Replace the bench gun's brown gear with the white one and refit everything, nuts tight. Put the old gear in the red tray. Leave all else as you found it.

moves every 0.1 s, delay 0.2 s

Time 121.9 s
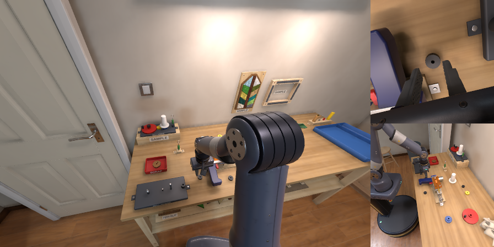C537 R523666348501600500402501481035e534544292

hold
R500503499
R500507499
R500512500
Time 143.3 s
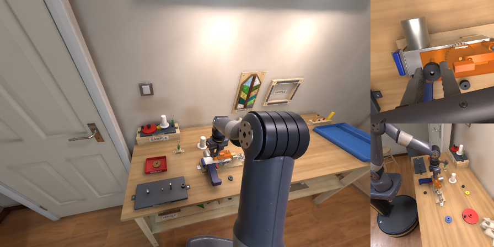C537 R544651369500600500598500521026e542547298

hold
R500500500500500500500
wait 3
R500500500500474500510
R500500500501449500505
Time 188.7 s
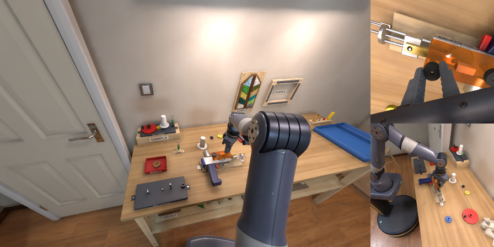C537 R566651377500600500422500438024e551551304

R500499499499550501500
R500499499500550501500
R500499499500549501500
R500499499500544501500
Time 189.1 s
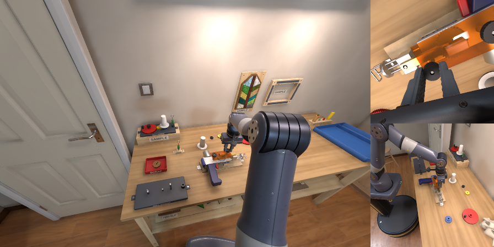C537 R566651377500600500402500517024e551551304

R500499499500537501500
R500499499500534501500
R500499499500534501500
R500499499500534501500
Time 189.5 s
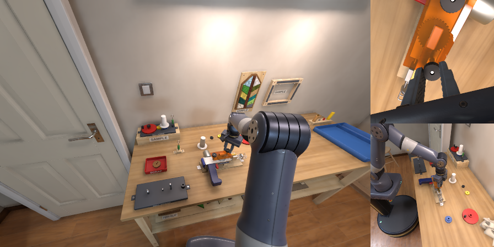C537 R566651377501600500426501568024e551551304

R500499499500532501500
R500499499500524501500
R500499499500517501500
R500499499500494500500
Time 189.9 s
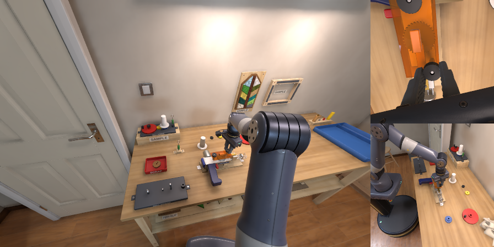C537 R566651377501600500468500595024e551551304

hold
hold
hold
hold
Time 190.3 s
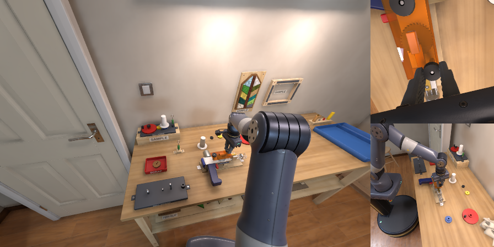C537 R566651377500600500471500596024e551551304

R500499499500517500500
R500499499500533500500
R500499499500525500500
R500499499500510500500
hold
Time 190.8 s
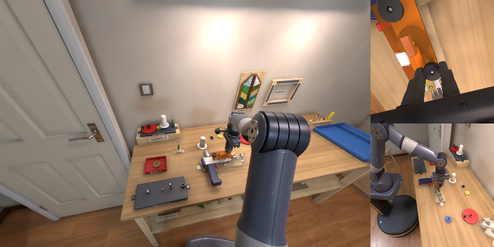C537 R566651377501600500498500600024e551551304

hold
R500499499500501500510
R500499499500501500509
hold
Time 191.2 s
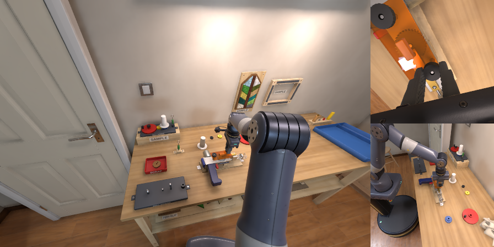C537 R566651377501600500502500600024e551551304

hold
R501497499
R501491499
R500484499503503502500
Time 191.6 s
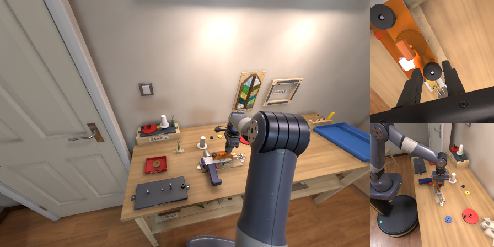C537 R566650377501600499502501600033e551551304

R499478500507509505500
R500475498510515509500
R500476494513519512500
R501477489514521515527
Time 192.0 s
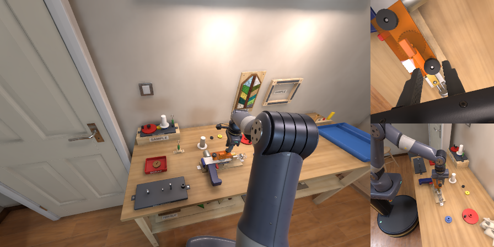C537 R566643377496600507512494599033e552547297

R503480484514521517500
R504484480513520518500
R505487475512519520500
R506489472511519521500
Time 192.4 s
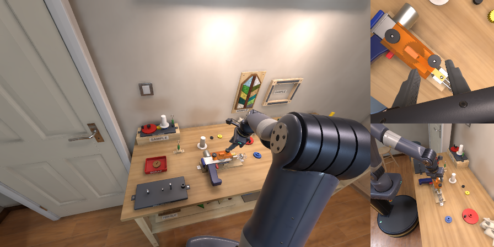C537 R566634372479593531545481587051e553540281

R506489472510518522500
R505490474509517523500
R505491477507514521500
R504492481505510517500
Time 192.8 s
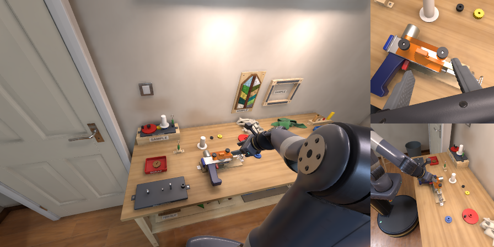C537 R568629360464576554573487567060e552537269

R503494487504506512500
R502497494502503506500
hold
hold
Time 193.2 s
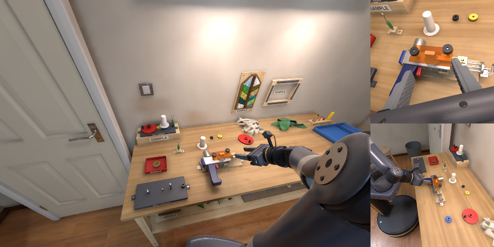C537 R570626353456562565583500555060e553536266

R499500500500500500500
hold
R500500499
hold
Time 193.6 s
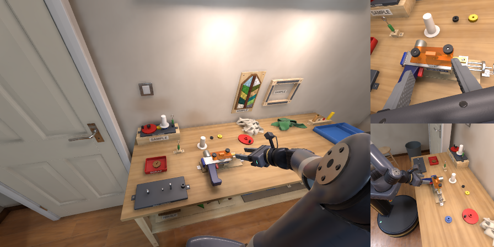C537 R570626353456562566584501555060e553536266

hold
hold
hold
hold
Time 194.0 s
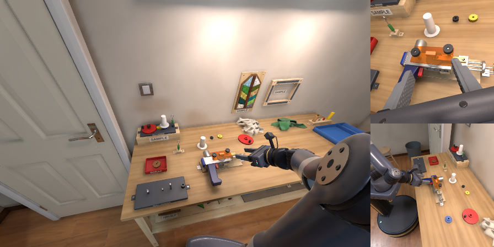C537 R570626353456562566584501555060e553536266

hold
hold
hold
hold
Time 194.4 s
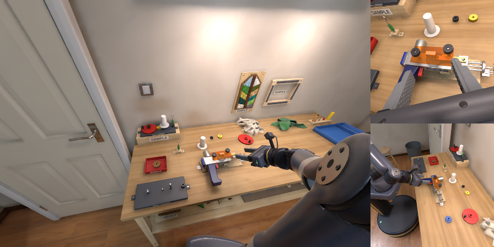C537 R570626353456562566583501555060e553536266

done
